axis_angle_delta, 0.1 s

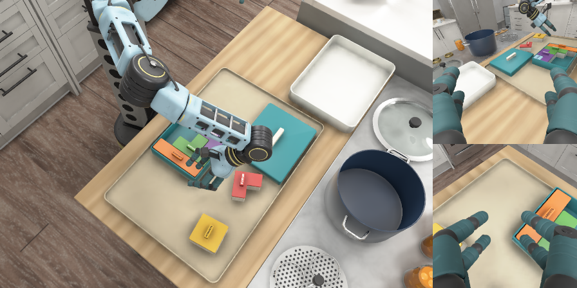R 391 -508 123, -65 -29 -70, -43 90 2, 41, tips 19 -29 132, 19 29 131, -19 29 131, -19 -28 131. L 395 99 250, 46 -85 -27, -89 -44 -15, 112, tips 19 66 131, 19 -66 131, -19 -66 131, -19 66 131. Base. Camera 556 -869 1065, -13 44 -89, 95 32 2

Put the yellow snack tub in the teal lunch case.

right position: 3.1 -5.2 0.0; rotation: -0.06 0.03 1.00 22.1; gripper: 4.2; thumb: 0.0 0.0 0.0; index: 0.0 0.1 0.0; middle: 0.0 0.0 0.0; ring: 0.0 0.0 0.0
left position: 0.0 0.0 0.0
base: 0.0 0.0 0.0
